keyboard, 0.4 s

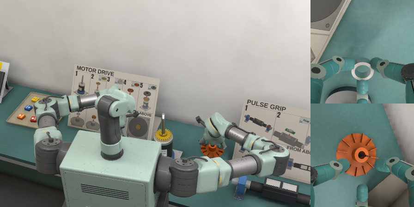R 245 1368 1464, 6 85 53, 96 -19 20, 43, tips 0 -30 147, 26 15 146, -26 15 146. L -176 1393 1513, 0 100 0, 72 0 -69, 25, tips 0 21 146, 18 -10 146, -18 -10 146. Base. Camera 2258, 0 62 78, 100 1 0

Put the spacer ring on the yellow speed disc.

R> x1 L> d47 r98 s33 x14
